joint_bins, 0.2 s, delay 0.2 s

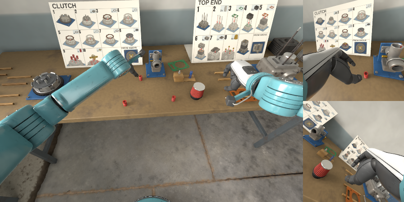R joints 72 75 -79 136 10 -67 83, 516 -302 942, 44 -7 -90, 90 -7 44, 21, tips 15 21 125, 16 72 125, 7 43 74. L joints 65 13 -60 79 14 -73 102, 673 47 870, 30 -42 -85, -81 -58 0, 22, tips 15 -21 124, 15 -72 126, 7 -43 74. Torso joints 255. Base. Camera 164 -5 1302, 61 -4 -79, -7 -100 0

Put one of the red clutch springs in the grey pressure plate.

128 128 128 128 128 128 128 56 128 128 128 128 128 128 128 128 128 128 128 128 127 128 128 128 58 128 128 128 128 128 128 128 128 128 128 128 128 128
